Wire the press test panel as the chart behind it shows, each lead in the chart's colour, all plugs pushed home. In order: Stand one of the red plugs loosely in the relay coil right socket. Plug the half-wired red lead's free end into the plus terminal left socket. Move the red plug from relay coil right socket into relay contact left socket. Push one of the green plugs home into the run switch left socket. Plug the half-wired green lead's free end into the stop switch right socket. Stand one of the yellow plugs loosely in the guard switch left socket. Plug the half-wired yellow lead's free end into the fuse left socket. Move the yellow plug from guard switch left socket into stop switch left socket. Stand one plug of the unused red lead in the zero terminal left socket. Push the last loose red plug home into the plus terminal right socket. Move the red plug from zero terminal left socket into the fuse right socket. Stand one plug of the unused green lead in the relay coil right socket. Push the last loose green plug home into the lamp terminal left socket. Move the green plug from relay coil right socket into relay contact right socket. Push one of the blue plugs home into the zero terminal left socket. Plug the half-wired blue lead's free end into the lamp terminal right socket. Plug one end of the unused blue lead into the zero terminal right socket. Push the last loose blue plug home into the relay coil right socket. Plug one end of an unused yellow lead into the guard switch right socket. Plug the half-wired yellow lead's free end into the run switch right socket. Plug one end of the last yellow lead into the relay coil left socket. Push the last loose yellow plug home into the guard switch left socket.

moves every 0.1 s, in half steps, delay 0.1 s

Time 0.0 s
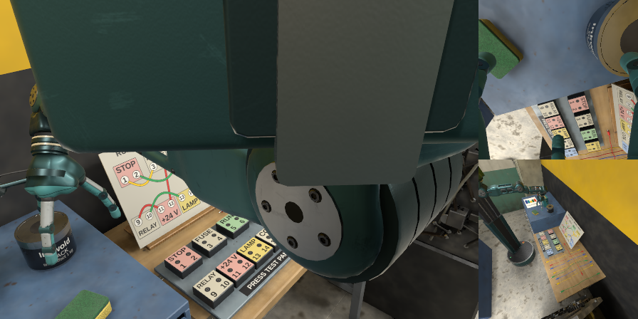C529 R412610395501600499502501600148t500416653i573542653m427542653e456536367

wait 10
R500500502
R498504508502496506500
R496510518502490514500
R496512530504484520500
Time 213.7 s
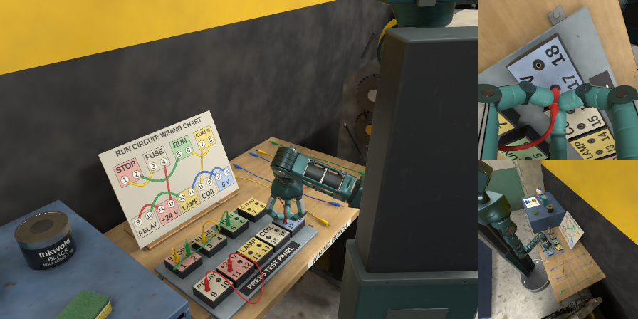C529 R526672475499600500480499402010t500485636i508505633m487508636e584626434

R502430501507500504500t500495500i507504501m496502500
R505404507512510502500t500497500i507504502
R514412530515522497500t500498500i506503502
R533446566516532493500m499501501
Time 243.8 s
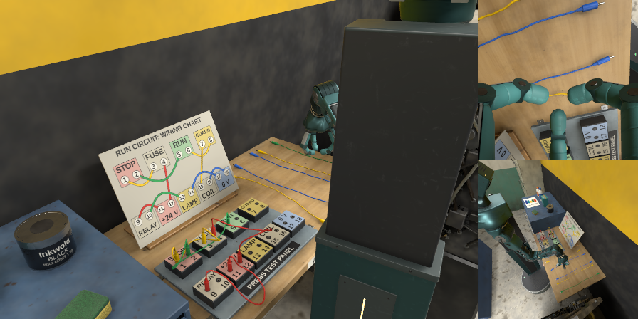C529 R558649532501600497506497400024t500479636i517510637m483510636e582623464

R539518519497506495500
R558526530492510488500
R572534539488514480500
R579538545488518477500
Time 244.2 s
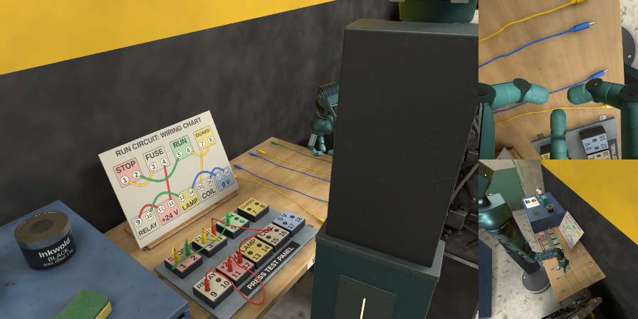C529 R570655538510599490498491400024t500479636i517510637m483510636e583622468

R584540546486520476500
R587542546486518476500
R588542547486516476500
R587540546485514477500
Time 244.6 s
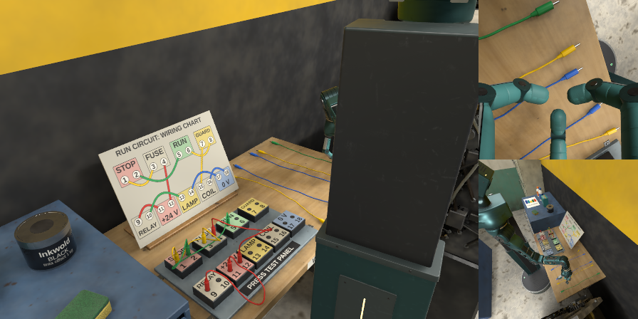C529 R587663547523595479484482403024t500479636i517510637m483510636e583619477

R579536542485510480500
R566530536488508483500
R549524528492506485500
R527514515
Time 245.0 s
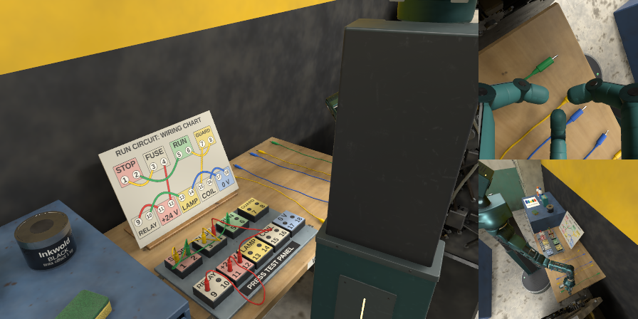C529 R604671556535587465472474407024t500479636i517510637m483510636e586609494

hold
hold
hold
hold
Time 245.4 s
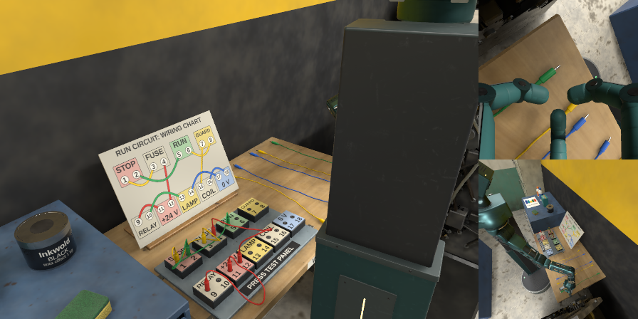C529 R606671556536587466472475407024t500479636i517510637m483510636e586609495

R511518496
R523536491
R527548489
R525552489
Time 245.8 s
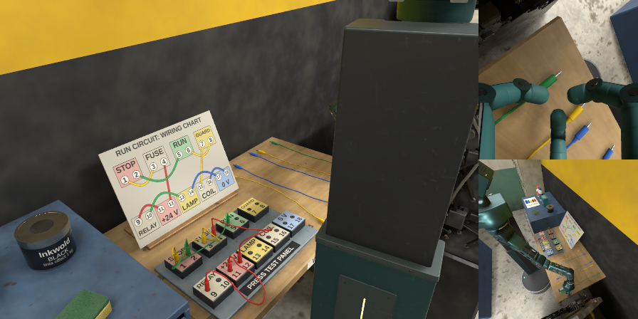C529 R609678555536587465472475407024t500479636i517510637m483510636e588609494

R514546493501498498500
R504536498
R499522502
R499510502500500500500
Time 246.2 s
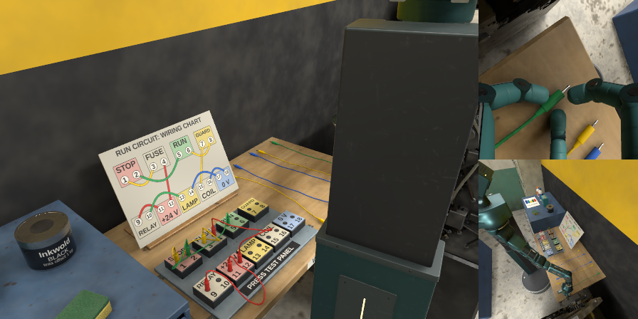C529 R611686554537587466472475407024t500479636i517510637m483510636e588608495

hold
hold
Rt500503500i497499500m502499500
Rt500506500i496497500m504498500
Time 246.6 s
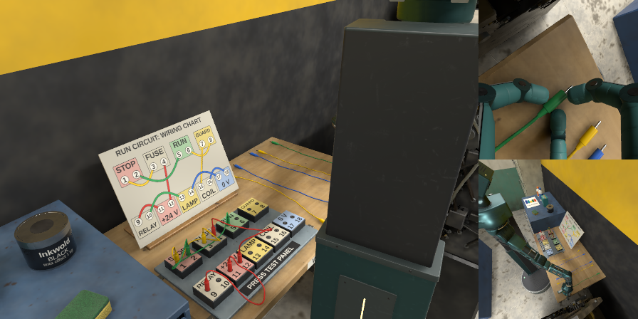C529 R611686554537587466473475407024t500480636i517510637m483510636e588608496

hold
Rt500504500i496498500m504498500
Rt500501499i497498498m503498498
Rt500503498i494497497m505497497
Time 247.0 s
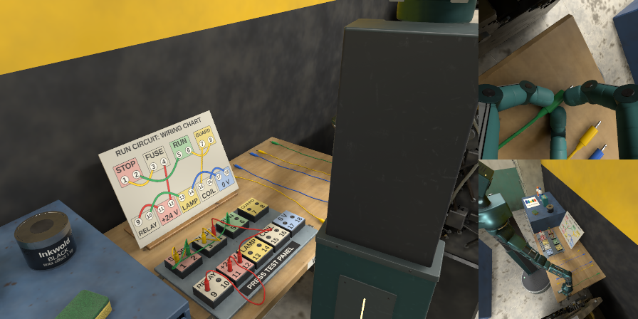C529 R611686554537587466472475407013t500486637i513507637m487508637e588608496

hold
R500494500t500502499i499499499m503498498
R500488500
R500478500t500503498m504497497
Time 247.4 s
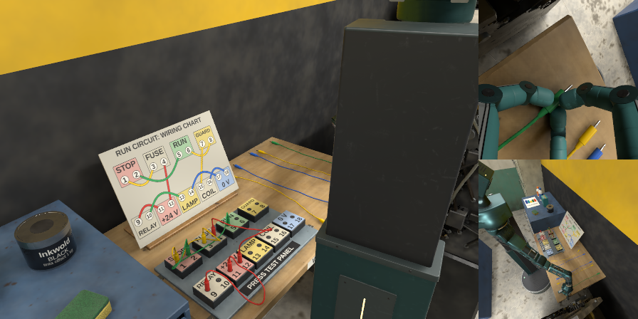C529 R611685554537587466472475407010t500485636i509505634m487507636e588608495

R500470500t500502499m502498499
R500466500
R501466498
R501478498
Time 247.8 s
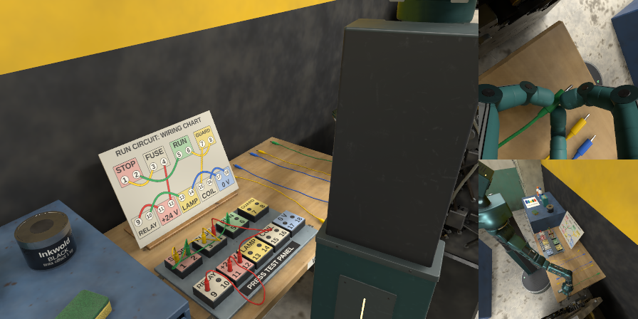C529 R611678554537587466473475407010t500486636i510506634m487507636e588610493

R500492500
hold
hold
hold
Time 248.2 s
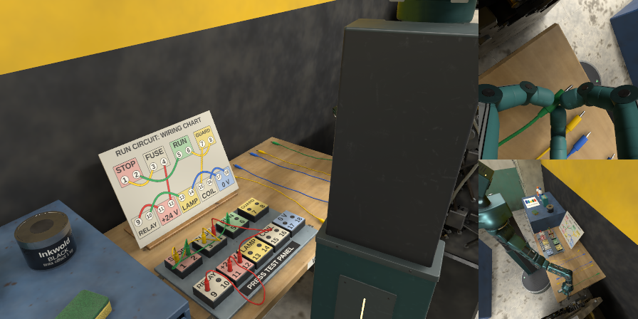C529 R611677554537587466472475407010t500486636i510506634m487507636e588610493

hold
R480488481502500501500m503498497
R456478459502498504500i499500500
R437470438505496507500t500503498i498499499m504497497
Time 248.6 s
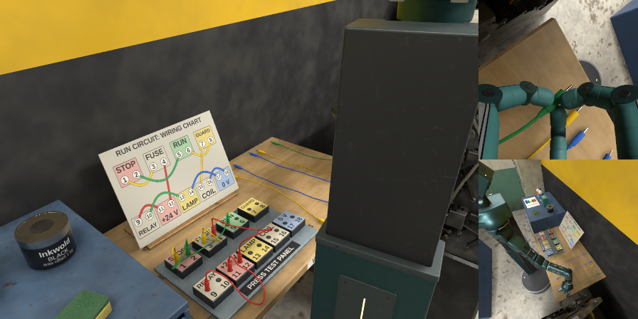C529 R607675550536587467474476407010t500486636i510506634m488507636e587614487

R426462426508496509500t500504498i497498499m505496497
R420458421507496511500t500505497i497498498m506496496
R417458421507496511500m507495495
R417458421507496511500i498499499
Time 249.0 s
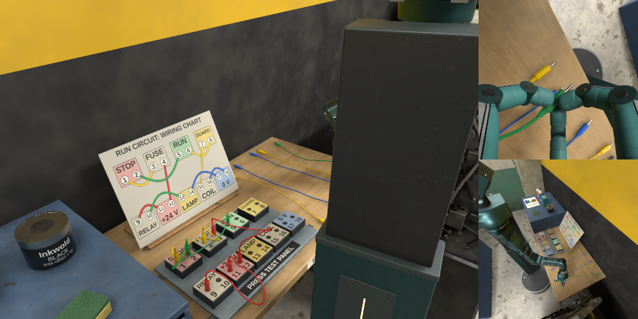C529 R592667536531591474478480405008t500486636i507504633m488507636e585621473

R420460421505496512500i500500501m506496496
R430464431504496511500t500504497i501501502m505496496
R439470445504496508500t500503498i503501503m504496497
R442474454502498507500i503502503m503497497
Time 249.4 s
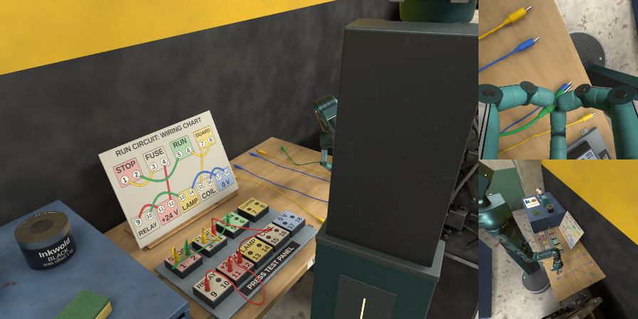C529 R576659520525595480483484403008t500486636i507504633m488507636e584624459

R438476459502498507500i503502503m503497498
R426474457504498508500t500502499m502497498
R413472451505496509500m502498498
R407476446505496509500t500501499
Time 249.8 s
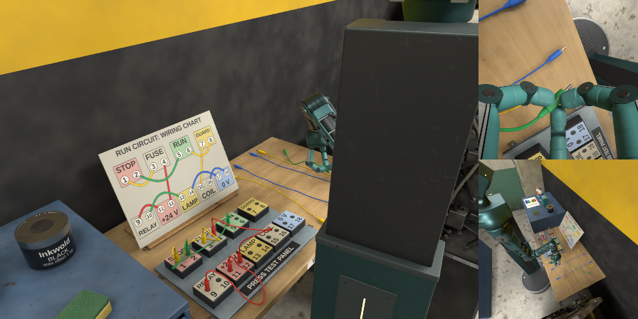C529 R558652509519597484487487402010t500486637i510506635m488507637e581625455

R404480444505496509500m501498499
R402486442505496509500m501498499
R404492444507496511500t500502499m502498499
R404496444507496511500i499499499m502498498
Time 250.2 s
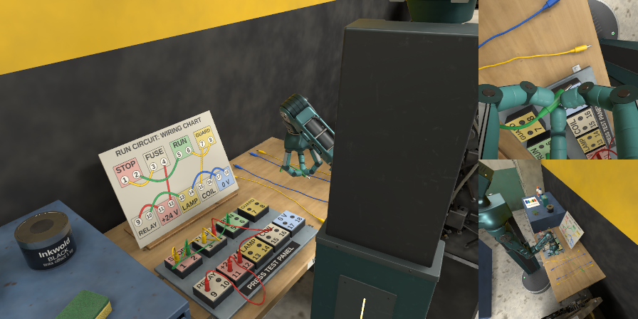C529 R537649496513599490491491401010t500486637i510506636m487507637e575624453

R404498444505496509500m503497498
R402504442505496509500m502498498
R405514445507496511500m502498498
R420542452507496511500i501500500m502498498
